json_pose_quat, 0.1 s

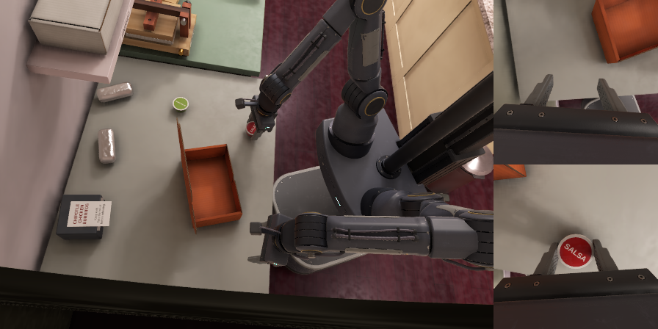R 397 -240 28, 14 -1 -99, -7 -100 0, 52. L 532 145 151, 30 -17 -94, -49 -87 0, 70. Base. Camera 739 267 1027, -26 -35 -90, -94 29 15
{"right": {"position": [0.397, -0.240, 0.028], "rotation": [0.001, 0.997, -0.037, 0.071], "gripper": 0.052}, "left": {"position": [0.532, 0.145, 0.151], "rotation": [0.046, 0.952, -0.251, 0.169], "gripper": 0.070}, "base": [0.000, 0.000, 0.000]}

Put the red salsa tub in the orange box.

{"right": {"position": [0.400, -0.238, 0.078], "rotation": [0.006, 0.997, -0.036, 0.072], "gripper": 0.050}, "left": {"position": [0.531, 0.145, 0.151]}}
